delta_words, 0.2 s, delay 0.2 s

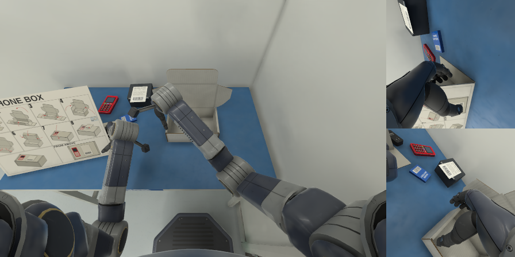R -133 522 419, 1 100 0, -42 0 91, 87, tips 15 -5 124, 21 97 125, 4 97 125, -13 98 121, -28 98 106. L -356 583 331, -74 63 -22, 2 -31 -95, 70, tips 14 -4 124, 21 -89 126, 4 -89 125, -12 -89 122, -27 -89 109. Base. Head 0 55. Camera 1445, 0 82 57, 100 0 0

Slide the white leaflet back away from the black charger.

R right 0 close 1t500500500i500500500m500500500r500500500l500501500 L left 3 up 8 near 33 cw 1 open 1t500500500i500500500m500500500r500500500l499497499 B500500500
